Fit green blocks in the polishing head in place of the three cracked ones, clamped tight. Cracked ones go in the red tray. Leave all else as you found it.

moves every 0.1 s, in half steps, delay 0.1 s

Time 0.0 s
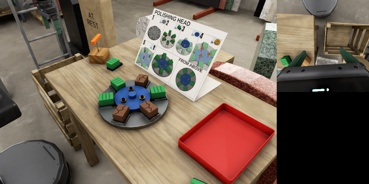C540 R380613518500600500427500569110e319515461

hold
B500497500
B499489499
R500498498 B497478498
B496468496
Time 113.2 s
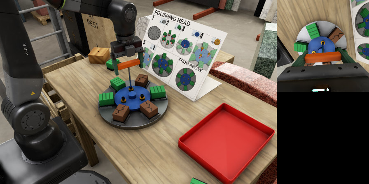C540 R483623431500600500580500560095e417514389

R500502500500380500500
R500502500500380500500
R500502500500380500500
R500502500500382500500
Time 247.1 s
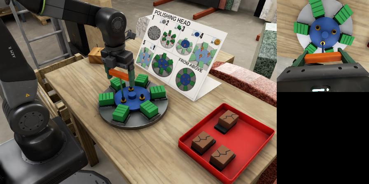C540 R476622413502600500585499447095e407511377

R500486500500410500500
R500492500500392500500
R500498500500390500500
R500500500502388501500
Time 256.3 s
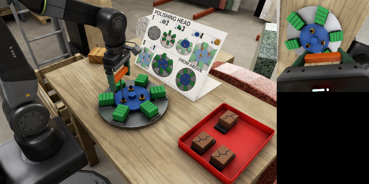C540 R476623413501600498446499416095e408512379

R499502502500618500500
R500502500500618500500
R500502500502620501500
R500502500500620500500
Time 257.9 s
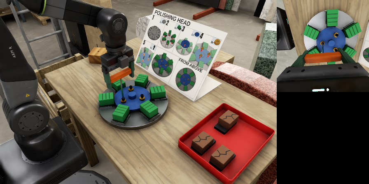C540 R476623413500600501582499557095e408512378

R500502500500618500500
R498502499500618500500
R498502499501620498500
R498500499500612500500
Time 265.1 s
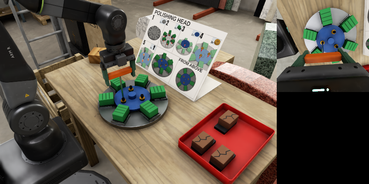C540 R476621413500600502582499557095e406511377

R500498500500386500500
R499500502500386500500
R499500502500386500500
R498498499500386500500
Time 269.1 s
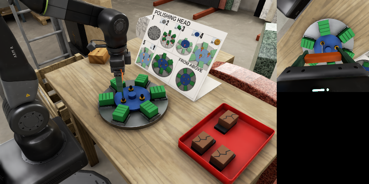C540 R476624413499600501519499598095e409512379

R501502498500620500500
R501502498500618500500
R498502499500618500500
R498502499498618499500
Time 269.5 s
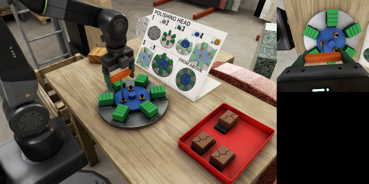C540 R476624413500600502582499557095e409512379

R498502499500618500500
R498502499500620500500
R498502499500620500500
R500500500500610500500
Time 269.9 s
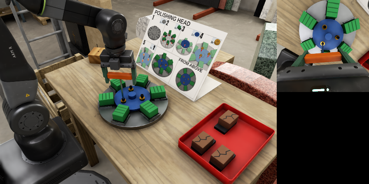C540 R476624413502600501596499472095e408512378

R500494500500570500500
R500486500500518500500
R498482499501456498500
R498486499501410498500
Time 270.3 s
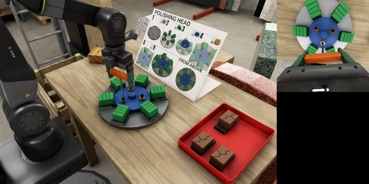C540 R476622413502600500581499441095e407512378

R500492500500390500500
R502498501499386502500
R500500500500386500500
R500498500500386500500
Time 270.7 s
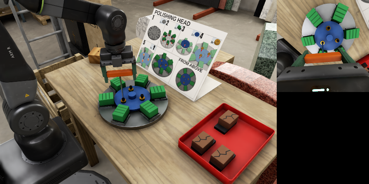C540 R476621413501600502596499529095e406511377

R500498500500386500500
R500500500500386500500
R500500500500386500500
R499498502500386500500
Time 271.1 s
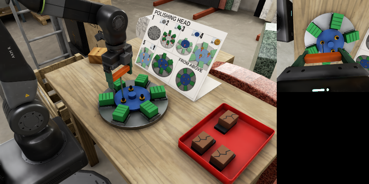C540 R476621413499600502550499586095e407511378

R497498500500386500500
R498500499500386500500
R498500499500386500500
R500500500500386500500
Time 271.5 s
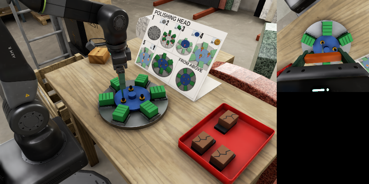C540 R476621413498600501457499590095e408512378

R500500500500386500500
R500498500500386500500
R497498500500386500500
R497500500500386500500
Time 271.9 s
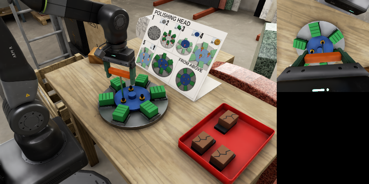C540 R476621413498600499407499537095e408512379

R498500499500386500500
R501500498500386500500
R500498500501386498500
R498498499501386498500
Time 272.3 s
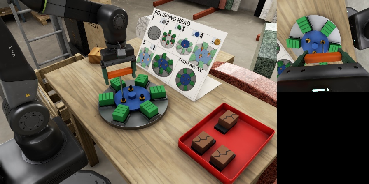C540 R476621413499600498411498454095e408512378

R498500499500386500500
R498504499500392500500
R500506500500418500500
R500506500500448500500
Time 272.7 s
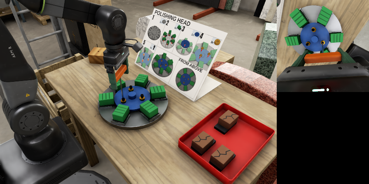C540 R476622413501600498473499404095e407511378

R500510500500476500500
R498514499
R498510499
R500504500500500500500
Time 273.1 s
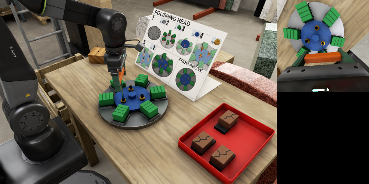C540 R476624413501600499489499401095e408512379

hold
hold
R500502500500548500500
R500502500500598500500
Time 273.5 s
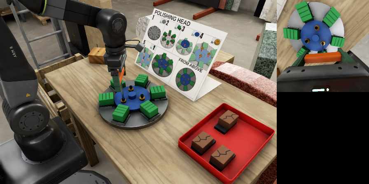C540 R476624413501600499485499401095e408512379

R500502500500616500500
R499502502500618500500
R499502502500620500500
R500502500500620500500
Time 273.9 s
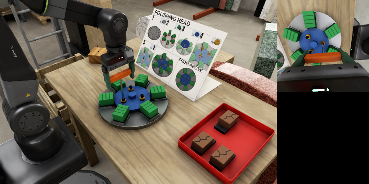C540 R476624413500600498415499447095e409512380

R500502500500620500500
R500502500500620500500
R500502500500618500500
R500502500500618500500
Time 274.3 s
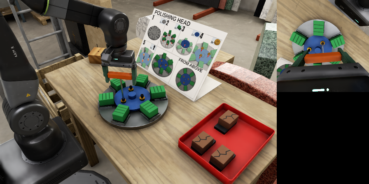C540 R476624413498600499405499532095e410512380

R500502500500620500500
R500502500500620500500
R500502500500620500500
R500502500500620500500
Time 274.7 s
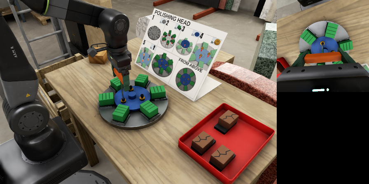C540 R476624413498600501464499593095e410512380

R500502500500618500500
R500502500500618500500
R500502500500620500500
R500502500500620500500
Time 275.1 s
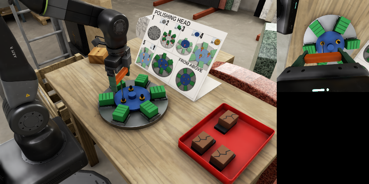C540 R476624413499600502559499581095e409512379

R500502500500620500500
R500502500500620500500
R498502499500618500500
R498502499500618500500
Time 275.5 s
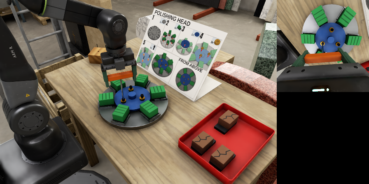C540 R476624413500600502599499517095e408512379

R498502499500620500500
R498502499500612500500
R500500500500564500500
R500498500500512500500
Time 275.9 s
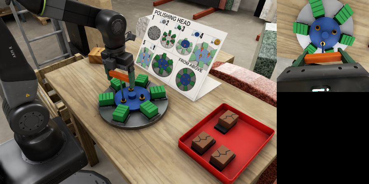C540 R476624413502600501580499440095e408512379

R500492500
R500484500500490500500
R512472502501452498500
R525466504501408498500
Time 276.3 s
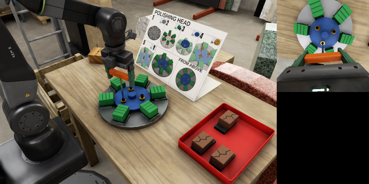C540 R476622413501600501585499448095e407512378

R542476505500388500500
R555492508500384500500
R561500510500384500500
R558500510498384499500
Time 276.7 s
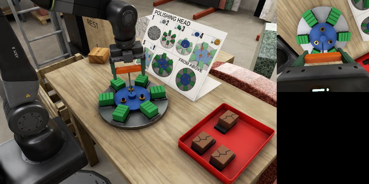C540 R486618414500600502596499528095e411512380

R546504506498384499500
R530506504500384500500
R514504501501384498500
R503502500501384498500
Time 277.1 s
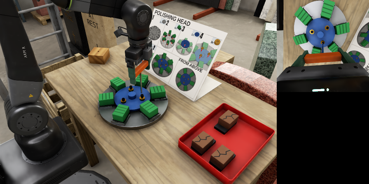C540 R496619416499600502530499595095e421514386

R497498500500384500500
R499498502500384500500
R499498502500384500500
R498498499500384500500
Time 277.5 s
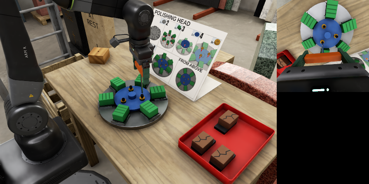C540 R496619416498600501456498590095e422514386

R497498498500384500500
R498500499500384500500
R497500500500384500500
R497498500500384500500
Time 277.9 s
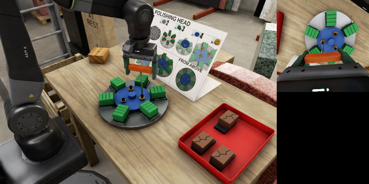C540 R495619416498600499403498524095e422514387

R498498499501384498500
R498498499501386498500
R498498499500386500500
R498498499500384500500
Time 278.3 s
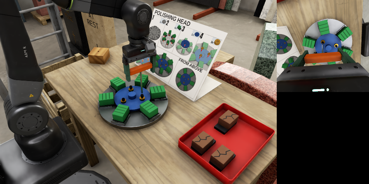C540 R495619416500600498419499441095e421514386

R498500499500384500500
R498500499501384498500
R498502499501384498500
R500504497500392500500
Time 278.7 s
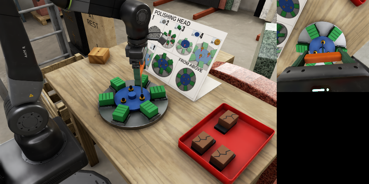C540 R495619416501600499494499400095e421514386

R498512499500432500500
R500516500500476500500
R500510500
R498502499500500500500
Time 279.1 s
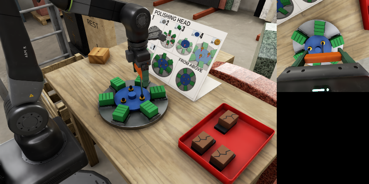C540 R495622416502600499534499406095e421514387

hold
hold
hold
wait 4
R498498499500526500500
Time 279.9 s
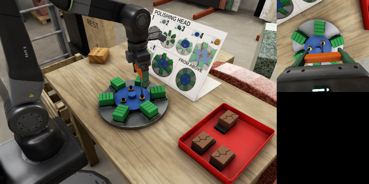C540 R495622416502600500534499406095e422514387

R498498499500556500500
R497498500500570500500
R497500500499576502500
R497500500499578502500
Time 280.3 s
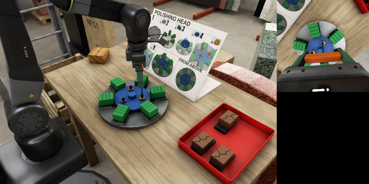C540 R495622416501600499486499401095e422514387

R497500500500578500500
R497500500500580500500
R498500499500582500500
R498500499500590500500
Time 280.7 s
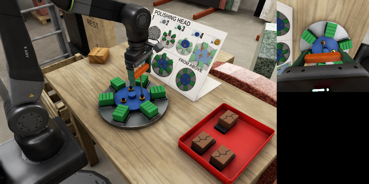C540 R495622416501600498438499422095e422514387

R498502499500600500500
R498502499500608500500
R500504500500612500500
R500502500500614500500
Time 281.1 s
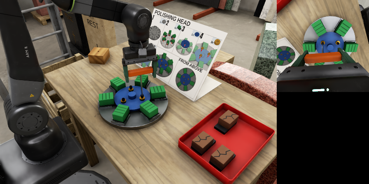C540 R495622416499600498401499486095e423514387

R500502500500616500500
R498502499500614500500
R498502499500614500500
R498500499500614500500
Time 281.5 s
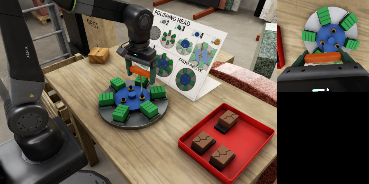C540 R495623416498600500425499566095e423515388

R500500500500614500500
R498500499500614500500
R498500499500614500500
R498500499500614500500
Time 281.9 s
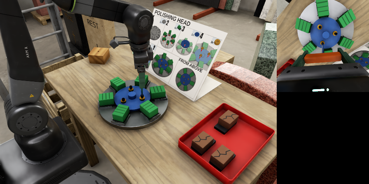C540 R495623416498600501502499600095e423514387

R498500499500616500500
R498500499498616499500
R498500499497614500500
R498500499499614502500
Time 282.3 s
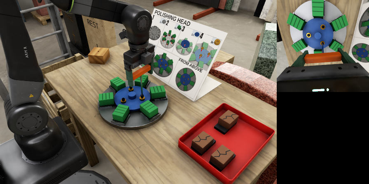C540 R495623416500600502577499563095e422514387

R500500497500614500500
R498502499500614500500
R498502499500614500500
R498500499500614500500
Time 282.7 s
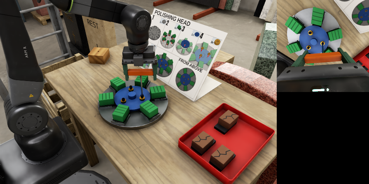C540 R495623416501600501598499483095e422514387

R498500499500604500500
R498500499499552502500
R498500499499498502500
R498500499500484500500
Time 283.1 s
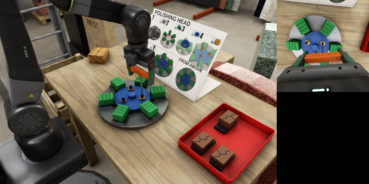C540 R495623416501600501575499434095e422514387

R498500499498492499500
hold
R498500499
hold
